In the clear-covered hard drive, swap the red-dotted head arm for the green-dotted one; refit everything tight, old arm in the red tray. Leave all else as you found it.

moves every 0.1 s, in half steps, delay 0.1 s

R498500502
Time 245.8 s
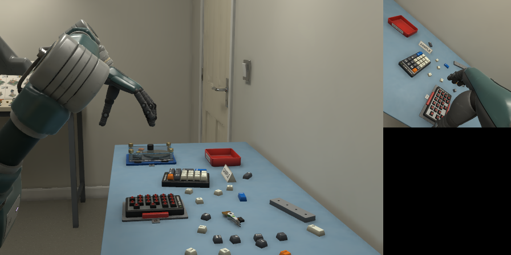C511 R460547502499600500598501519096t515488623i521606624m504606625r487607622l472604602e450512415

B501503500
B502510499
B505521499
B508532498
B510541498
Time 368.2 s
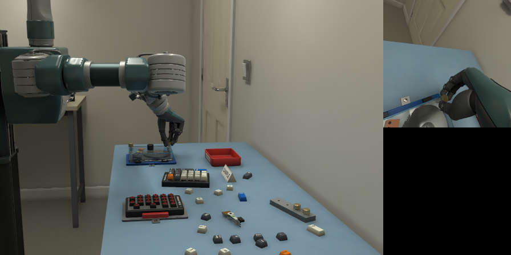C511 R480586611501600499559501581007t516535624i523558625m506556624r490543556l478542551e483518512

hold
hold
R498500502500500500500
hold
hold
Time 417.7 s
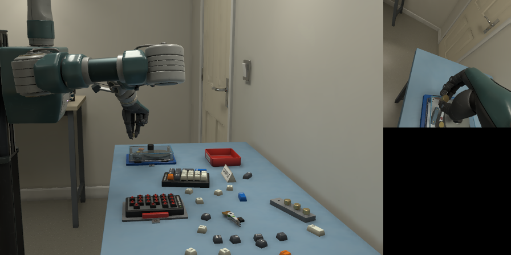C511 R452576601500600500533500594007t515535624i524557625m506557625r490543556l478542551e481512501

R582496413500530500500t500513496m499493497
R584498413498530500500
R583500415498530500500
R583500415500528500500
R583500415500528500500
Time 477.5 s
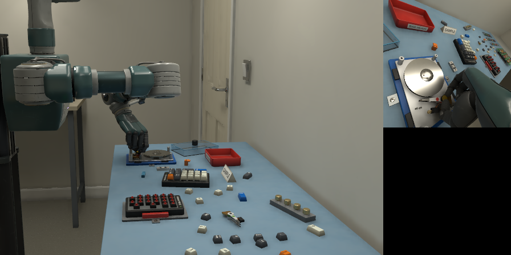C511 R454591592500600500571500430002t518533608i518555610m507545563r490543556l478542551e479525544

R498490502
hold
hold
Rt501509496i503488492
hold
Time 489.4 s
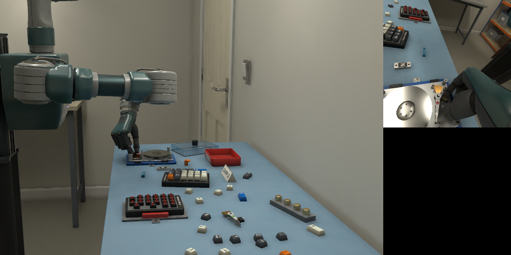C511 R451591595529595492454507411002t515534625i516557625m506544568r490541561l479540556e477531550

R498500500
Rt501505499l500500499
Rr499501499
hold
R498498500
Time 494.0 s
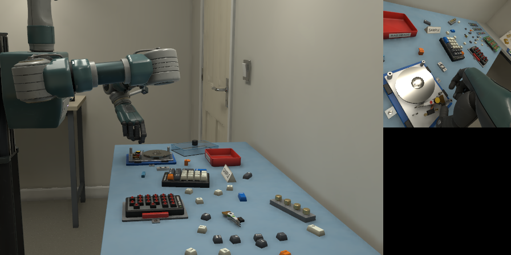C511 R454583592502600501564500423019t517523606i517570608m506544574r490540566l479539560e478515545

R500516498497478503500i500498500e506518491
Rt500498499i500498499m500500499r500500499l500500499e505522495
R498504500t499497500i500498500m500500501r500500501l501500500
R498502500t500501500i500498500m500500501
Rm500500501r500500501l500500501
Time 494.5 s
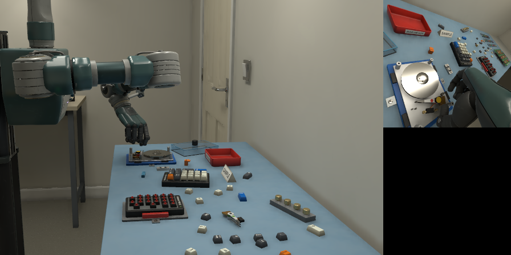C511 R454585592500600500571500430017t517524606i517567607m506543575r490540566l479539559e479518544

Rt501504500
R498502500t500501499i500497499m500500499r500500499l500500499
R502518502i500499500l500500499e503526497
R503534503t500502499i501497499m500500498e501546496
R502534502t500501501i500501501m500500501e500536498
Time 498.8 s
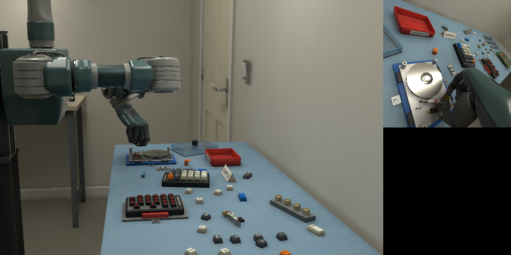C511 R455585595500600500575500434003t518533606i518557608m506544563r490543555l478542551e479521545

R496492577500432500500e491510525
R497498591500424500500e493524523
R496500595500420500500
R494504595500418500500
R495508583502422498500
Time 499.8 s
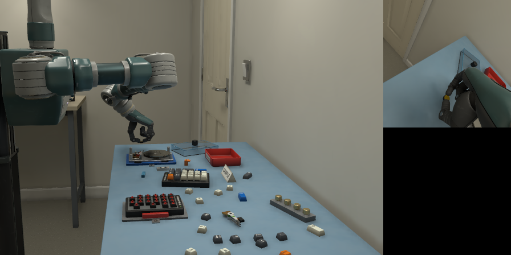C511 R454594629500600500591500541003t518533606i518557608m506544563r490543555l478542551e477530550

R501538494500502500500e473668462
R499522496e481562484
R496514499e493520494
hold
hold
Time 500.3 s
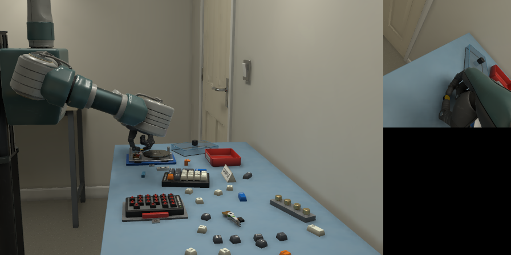C511 R454599629500600500592500540003t518533606i518557608m506544563r490543555l478542551e473552545

hold
R498500500500500500500
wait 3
Rt499501499i501495498
Rt499500500i500499500
Rt500499500i500501500
Rt500498500i500502500
Rt501497500i500503499
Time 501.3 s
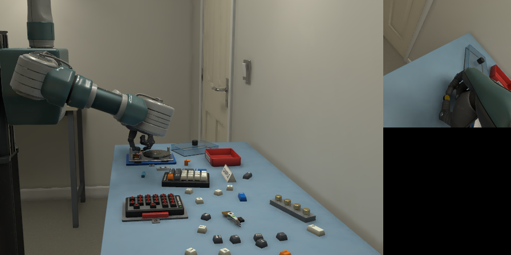C511 R454600628500600500591500540004t517532606i518558608m506544563r490543555l478542551e473552545

Rt500497501
Rt500495500i499507500m500499503r500498502l500499502
Rt500497500m500500506r500499504l500499503
Rt500499500i499505500m500500506r500498507l501497504
Rm500500506r500499506l501499505
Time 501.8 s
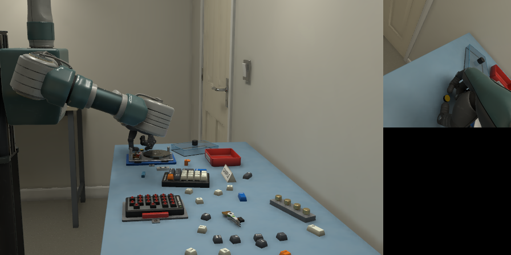C511 R454600628500600500591500540012t517527606i518565608m506544567r490542558l478541553e473552545

Rm500500505r500499503
R498498502m500499504r500500502l500500503
R498492502m500500503r500500502
R498476500l500500502
R498458500r500500502
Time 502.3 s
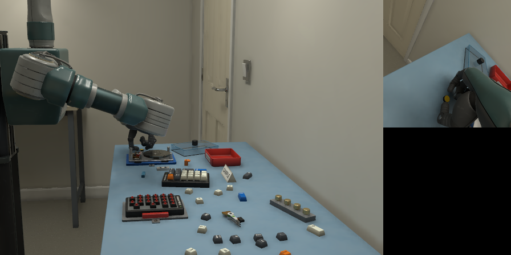C511 R454598629500600500591500540012t518528607i517566608m506543574r490541564l478539558e473552545

R498442500
R498438502e513456507
R498442500e515440507
R498454500e513444505
R498476500
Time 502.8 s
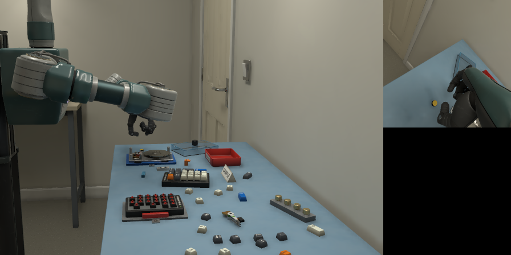C511 R454584629500600500591500540012t518528607i517566608m506544574r490541566l478539559e475542547

hold
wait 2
Rt500499503i499502504
Rt501490512i498513514
Rt500475517i497528517
Rt499466514i499531512
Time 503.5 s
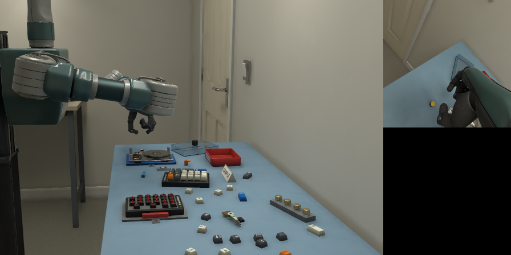C511 R454582629500600500591500540021t518523614i515574618m506544574r490541566l478539559e476538548

Rt498470505i500525502
Rt497483499i501512498
Rt498493498
hold
hold
hold
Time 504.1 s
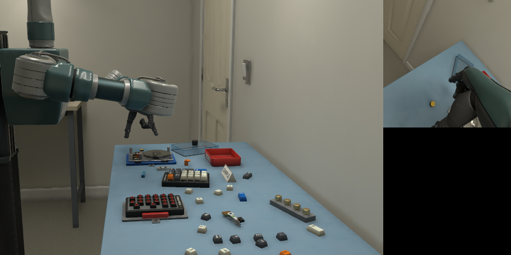C511 R454582629500600500591500540070t515488623i515603625m506544574r490541566l478539559e476538548

Ri500503499
R499498494500506500500t500510502i500495501
R499494475500522500500t500516502i500490501e502488500
R498494453500542500500t500517501i500488501e506464501
R499496426500564500500t500512500e506462499
R501498410500580500500t500510500i500492499e509454494
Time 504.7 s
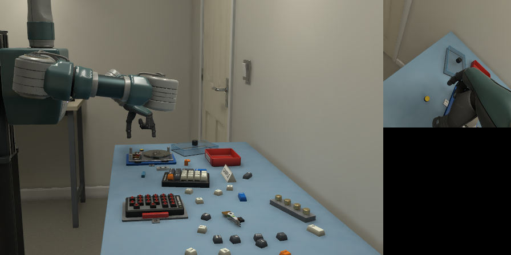C511 R454581621500600500598500519049t515504625i515592626m506544574r490541566l478539559e477535548

R502498402500586500500t500512500i500490500e510430492
R502498404498586500500t500513500i500489500
R500502412498580500500t500511500i500489500
R500510431498566500500t500509500i500489500e506464483
R499518457498542500500t500508500i500488500e502486488
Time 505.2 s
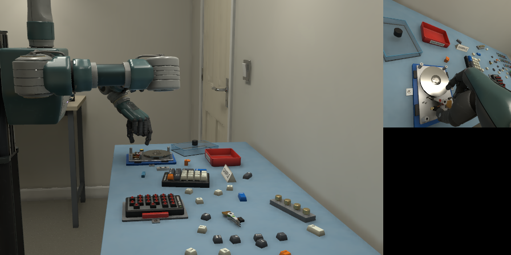C511 R455582596501600501582500443023t515521625i515576626m506544574r490541566l478539559e479519544

R498522481498520502500t500500499i500496499e501506494
R497512493t500499500i500498500
R498502500500502500500t500503500i500496500
Rt500504499i500494499
Rt500501500i500498500
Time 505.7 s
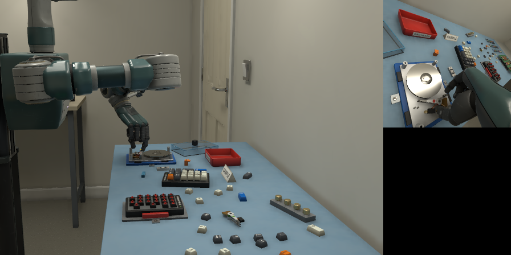C511 R455585593500600500577500436014t515526624i515567625m506544574r490541566l478539559e479519544

R498506500t500501500i500499500
R498520500t500504500i500496500m500500499
R498530500t500502500i500499500m499500500
R498526500t500503499i500496499
R498516500t500499500i500502500m500500501e503526497
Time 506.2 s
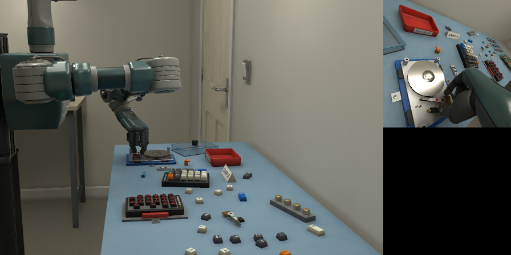C511 R455590593500600500577500436010t515528624i515564625m506544574r490541566l478539559e479521544

Re501522494
Rt499498501
hold
hold
Rt499502500i500497500
Rt499504500i500496500
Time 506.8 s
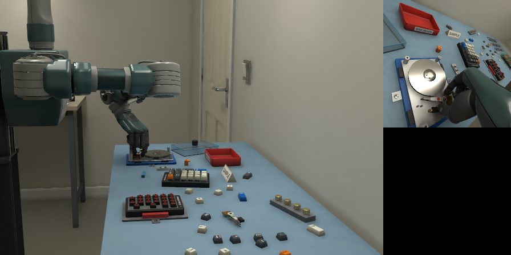C511 R455591593500600500577500436010t516529624i516566625m506544575r490541566l478539559e479525543

hold
Rt499504500i500496500
Rt499504500i500496500
Ri500496500
Rt499498500i500495500
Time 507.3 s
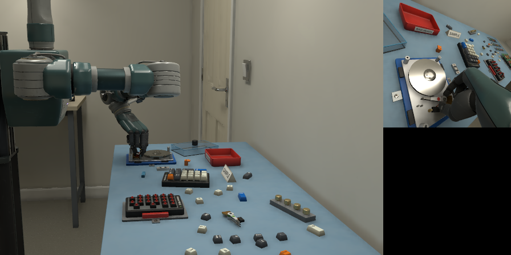C511 R455591593500600501577500436004t516533624i516560625m506544575r490541566l478539559e479525543

Rt499502499i500497499m500500499
Rt500507498i501493497m500500497r500500498l501500499
Rt501512497i502490496r500500497l501500497
Rt500512497m500500497
R498504500m500500497r500500497
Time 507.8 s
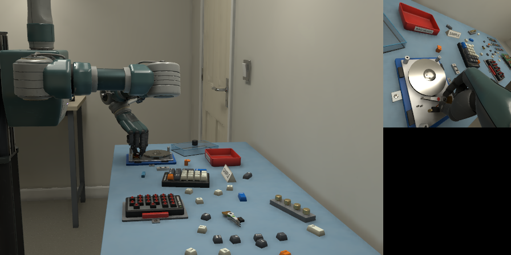C511 R455591593500600500577500436002t516534624i516558625m506544572r490541563l479539557e479525543

Rt500510497m500500497r500500497l500500498
Rm500500497l500500498
Rm500500497r500500497l500501498
hold
Rm500500497r500501497l500501498
hold
R498498500m500500497l500501498
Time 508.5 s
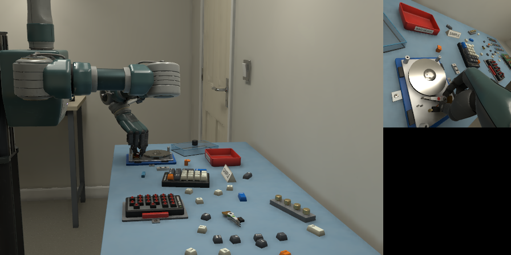C511 R455591593500600500577500436002t516534624i516558625m507544566r490541558l479541553e479525543

R498496500m500500497r499501498l500501498
R500492500
R498486500
R498484500
R498482500
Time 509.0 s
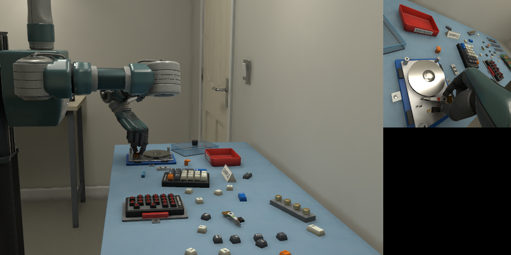C511 R455589593500600500577500436002t516534624i516558625m507544563r490542556l478542551e479524543

R498480500e500478500
R502474500e501470496
R510466502e502466492
R533464501500502500500e505466477
R571476501500504500500e506462464
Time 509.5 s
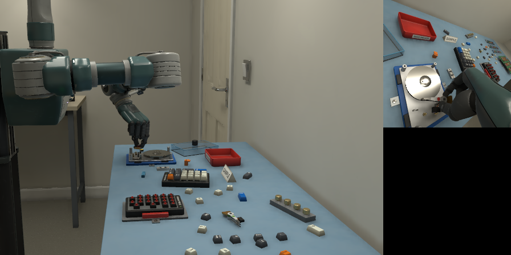C511 R457582593500600500577500436002t516534624i516558625m507544563r490542556l478542551e479518543

R602492501500506502500t502510497m500501500r500501500e502438464
R620496503500506500500e491414476
R624496504500504498500e491434484
R622498503500504500500e497478483
R622498503500506500500
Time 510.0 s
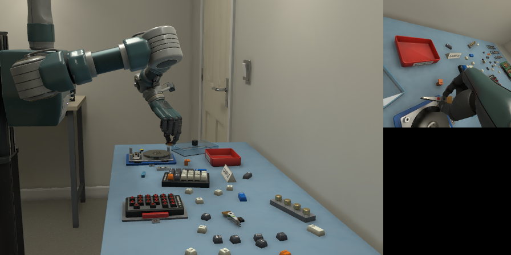C511 R490580594499600500573500432002t516534624i516558625m507545563r490543556l478542551e479501534

R624500504500506498500
R622498503500504498500
R614500502500504498500e506534509
R595504504500504498500
R565514503
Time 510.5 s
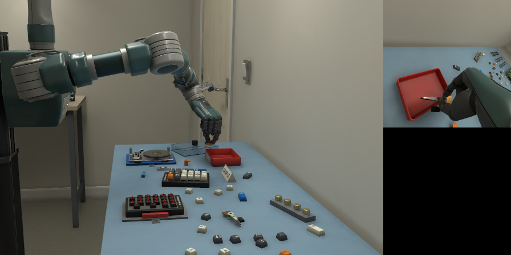C511 R522580594499600500570500428002t516534624i516558625m507545563r490543556l478542551e480507536

R536518504500502498500e504532511
R512512502e503526505
R500504500
hold
hold
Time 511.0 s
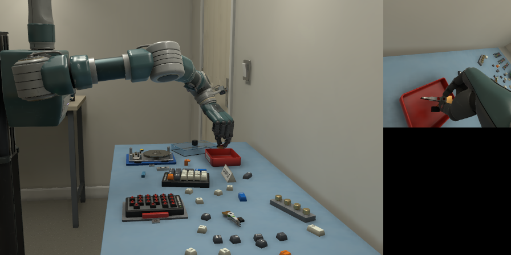C511 R527582595500600500569500428002t516534624i516558625m507545563r490543556l478542551e480511537

R498500502
R498502502
R501516504e501522506
R502532509e502542509
R502542509
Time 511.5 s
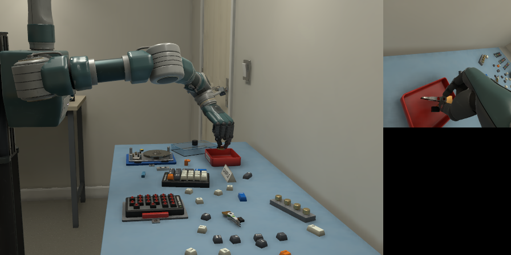C511 R527585595500600500569500428002t516534624i516558625m507545563r490543556l478542551e480513537

R499542504e503552503
R498530502
hold
hold
hold
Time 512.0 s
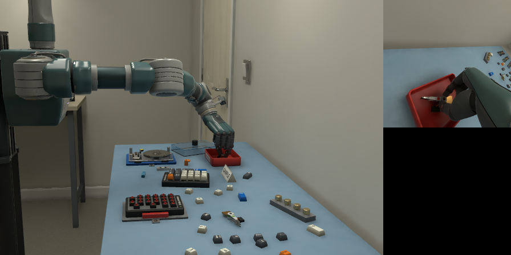C511 R527592596500600500569500428002t516534624i516558625m507545563r490543556l478542551e481522538

hold
R498500500
R498504500
R498506500
R498508500
R498508502e499530496
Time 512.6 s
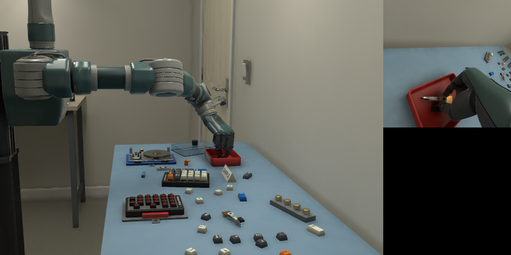C511 R528593596500600500569500428002t516534624i516558625m507545563r490543556l478542551e481523538

R498508502e501532496
R498508500
R498498500
hold
hold
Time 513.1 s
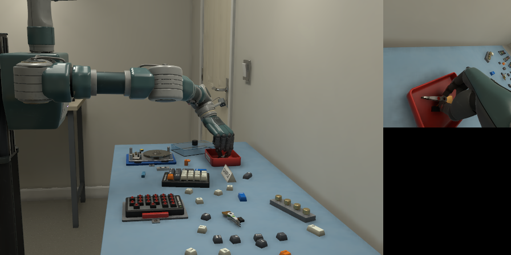C511 R527594596500600500569500428002t517535624i516558625m507545563r490543556l478542551e481527537

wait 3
Rt500506498i500494498
Rt500501500i500499500
Rt500499500i500501500
Rt500498500i500502500
Rt500497500i500502500
Rt500497500i500503500
Rt500495500i500503500
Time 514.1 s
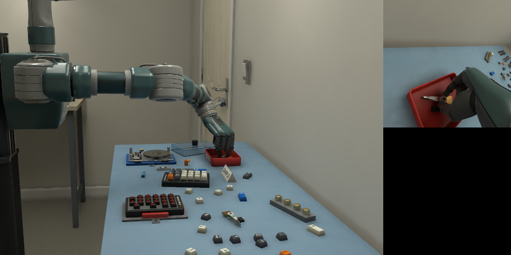C511 R528594596500600500569500428005t517533624i516561625m507545563r490543556l478542551e481526537

Rt500494501
hold
Rt500495501i500501500
hold
R498496502
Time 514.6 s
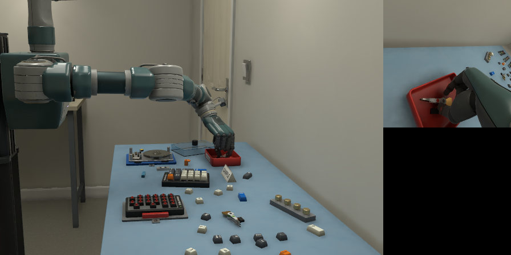C511 R528594596500600500569500428010t517529624i516563625m507545563r490543556l478542551e481526537

R496488501
R496472501
R498456500t501500500m500500501r500500501l500500501
R498448500t499502500i499501500m500499505r500500503l501498503
R498452500m500500506r500499503l501498505
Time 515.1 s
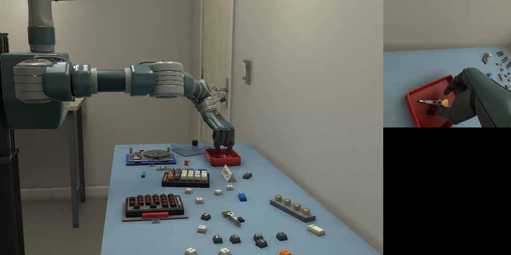C511 R527587596500600500569500428013t517526624i516564625m507545563r490543556l478542551e481522536

R498474500i499501500m500499504r500498507l500499503
Rm500498505r500499504l500500502
R498500502m499499505r500500504l500500502
Rm499500505r500500502
Rm500500502r500500502
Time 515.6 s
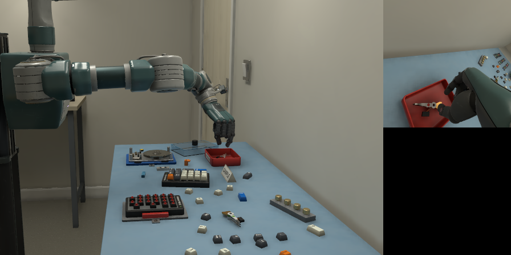C511 R528582596500600500569500428011t516528624i515566625m507543571r490541563l478540556e481520536

Rm500500502r500500502l500500502
Rt499497501i500504501r500500502
Rt499486502i499516502r500499501
Rt499473501i499530501r500499501l501499501
Rt500466498i500534497
Rt500472497i501525496
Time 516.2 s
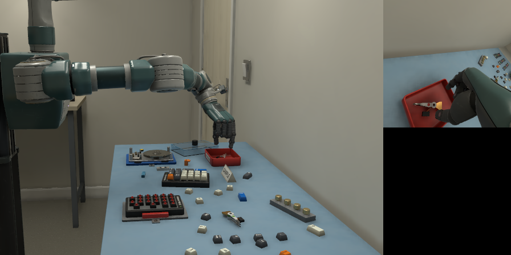C511 R527582596500600500569500428040t515510626i514588628m506543574r490540566l478539559e481520536

hold
hold
hold
R496496479500496500500t500505501i500498500
R496494452500492500500t500511502i500493502
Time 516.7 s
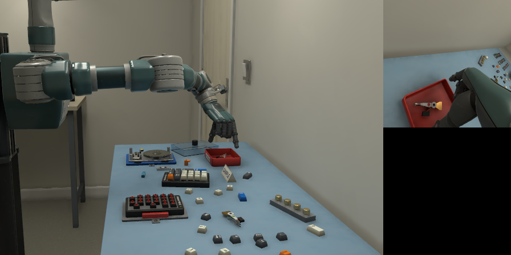C511 R527582595500600500569500428071t515488623i515606624m506543574r490540566l479539559e481520536

R495494419500488500500t501515501i500489502
R494498394500484500500t500513497i500485498
R493500380500482500500t500510493i500487495
R493500378500482500500t500510486i500490489
R493498380500480500500t501510485i501490484
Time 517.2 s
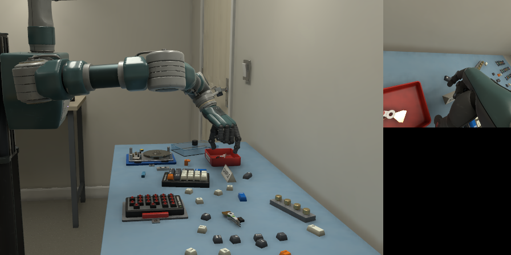C511 R527581570500600500578500438042t515507620i515587622m506543574r490540566l479539559e483516510

R491500379500480502500t501510488i501490487
R491500378500482502500t501512494i501490493
R493498378498482500500t500504500i499501501
R493498380498482500500t500503499i500497499m500500499r500500499l500500499
R493498380500480500500t500501499i500496499m500501500r500501500l500500501
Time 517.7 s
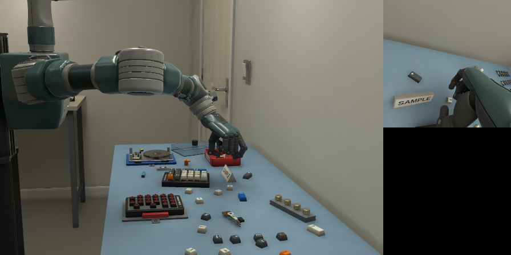C511 R525581532500600500589500455023t516521608i516576609m506543574r490540566l479539559e468515469

R493500380500480500500i501493499r500501500
R493500380500482500500t501502500r500500501l500500501
R495500380500482500500i500500501
R495498380500482500500t500502500i500498499m500500499r500500499l500500499
R495498378500482500500t499500500i500499500m500499500r500500499
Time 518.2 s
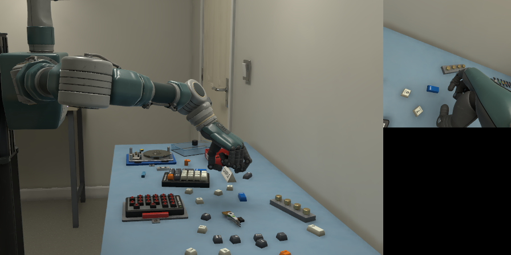C511 R525581502500600500595500470018t517524607i517570608m506544574r490540567l478539560e448518449

R494502382500480500500t500500499i501498499
R493516396500482498500t500501500i500501500m500500501l501500500
R495532417500484498500i500501500
R497542454498490500500
R499544487
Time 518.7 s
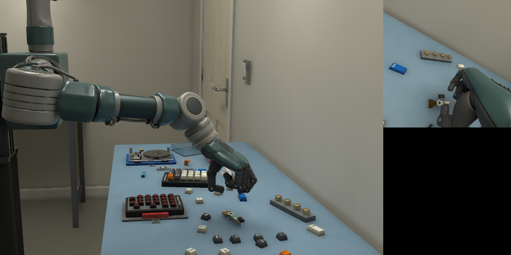C511 R524587474500600500599500486016t517525606i517570608m506544575r490540566l479539559e426523437

R499528504
hold
hold
R496498501
hold
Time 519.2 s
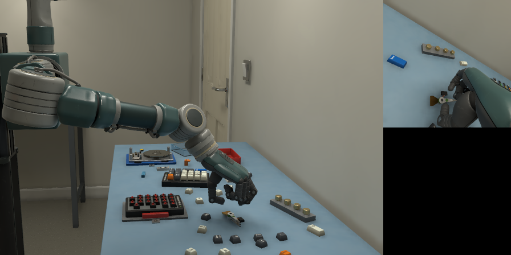C511 R524591474500600500599500486016t517525606i517570608m506544575r490540566l479539559e427524438

hold
hold
R497496503
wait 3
R500502500500502500500
R500506500500504500500
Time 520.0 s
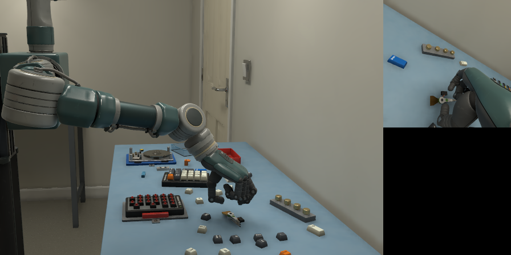C511 R524591474500600500599500485016t517525606i517570608m506544575r490540566l479539559e427524438

R500508500500504500500
R498510498500504500500
R500510498500504500500
R500508500500504500500
R500508502
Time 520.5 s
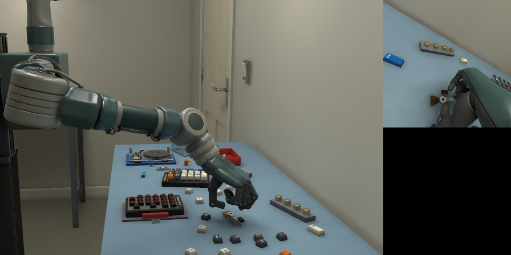C511 R524594473500600500598500481016t517525606i517570608m506544575r490540566l479539559e428524438

R498510502500502500500
R498510502500504500500
R498510500
R500508500e506494501
R500506502
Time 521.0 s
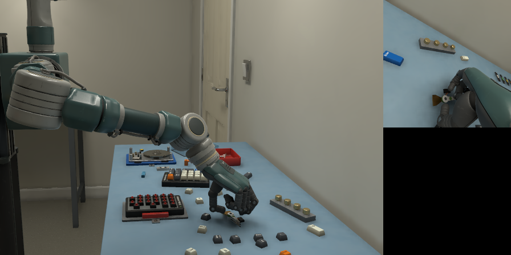C511 R524597473500600500598500480016t517525606i517570608m506544575r490540566l479539559e430524438

R498508502
R496510501
R498508502
R498506502
R498508502
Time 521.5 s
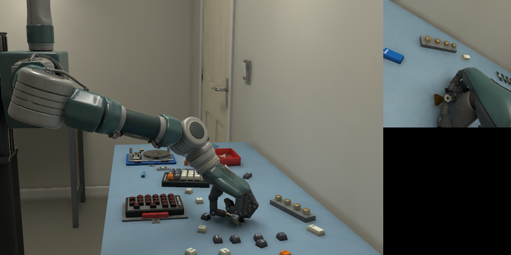C511 R525599473500600500598500480016t517525606i517569607m506544575r490540566l479539559e430524439

R498498502
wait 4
Ri499500501
Rt501504500i500496501
R495498503
R493498505t501504500i501495500
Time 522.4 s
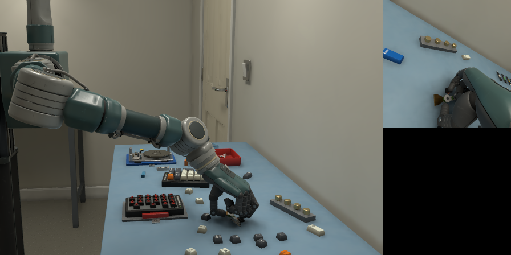C511 R525599473500600500598500480015t517526606i517569608m506544575r490540566l479539559e430524439

Ri501495500
Rt500502500i501495500
Ri500495500
Rt500502500i500495500
Rt500503500i500495500
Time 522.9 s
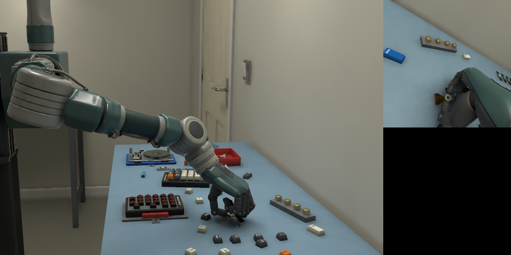C511 R524599473500600500598500480007t518530606i518561608m506544575r490540566l479539559e430524439

Rt500504500i501495500
Rt500500499i500499499
Rt501503498i501497498m500500498r500500499
Rt501506497i501494496m500500497r500500497l500500498
Rt501504498i501496498m500500497l501500497
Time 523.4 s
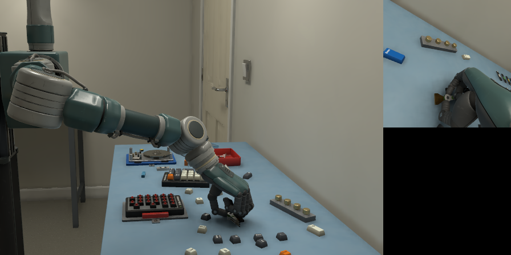C511 R524599473500600500598500480004t517532606i518558608m506544574r490540566l479539559e430524439

Rt500502499i500497498m500500497r500500497
R498498502t500501499m500500497r500500497l501500497
Rm500500497r500500497
R498496502m500500497r500500497
R498494502m500500497r500501498l500501499
